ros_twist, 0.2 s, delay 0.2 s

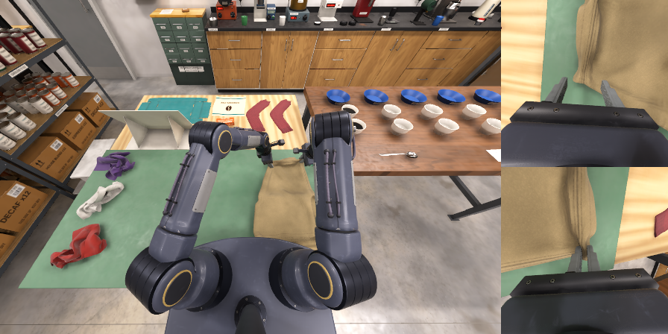R 613 -287 847, 35 10 -93, 93 9 36, 10. L 600 -111 862, 20 -33 -92, -98 -7 -19, 65. Base. Head 0 55. Camera 46 -1 1592, 57 0 -82, 0 -100 0

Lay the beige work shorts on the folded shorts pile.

right_twist: {linear: {x: 0.000, y: 0.000, z: 0.000}, angular: {x: 0.00, y: 0.00, z: 0.00}}
right_gripper: {position: 0.005}
left_twist: {linear: {x: 0.027, y: -0.078, z: -0.034}, angular: {x: -0.13, y: 0.53, z: 0.00}}
left_gripper: {position: 0.061}
cmd_vel: {linear: {x: -0.002, y: 0.000}, angular: {z: 0.00}}
head: {pan: 0.00, tilt: 0.00}
